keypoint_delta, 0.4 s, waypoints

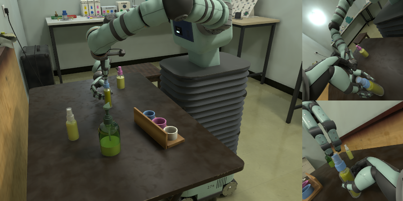R -195 437 949, 66 35 -67, -72 4 -69, 25, tips 16 19 105, 18 56 106, 5 56 106. L -189 348 948, -2 100 9, 22 10 -97, 35, tips 13 -15 104, 20 -63 105, 5 -64 105. Base. Camera 1235, 0 44 90, 100 1 0

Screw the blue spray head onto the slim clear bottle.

R500503500490503490511502511t503547473i498469485m499482492 L496536511502495482508505475t500499500i500501500m500501500 B500500500
